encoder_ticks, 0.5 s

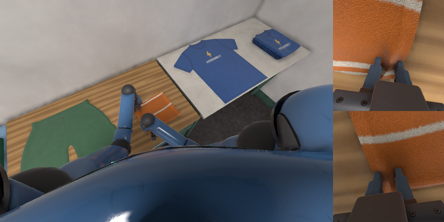R joints -46 -1 106 -5 -95 25, 358 49 181, 17 6 -98, 34 -94 0, 28. L joints -12 15 86 0 -100 -148, 520 119 179, 1 0 -100, -34 94 0, 29. Torso joints 695. Base. Camera 89 -13 959, 42 -9 -90, -20 -98 0
1521,2038,3249,1995,964,2338,28,1908,2221,3023,2048,905,365,29,695,0,0,2048

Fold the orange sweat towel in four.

1522,2042,3241,1996,961,2337,21,1908,2225,3012,2048,907,365,21,694,0,0,2048
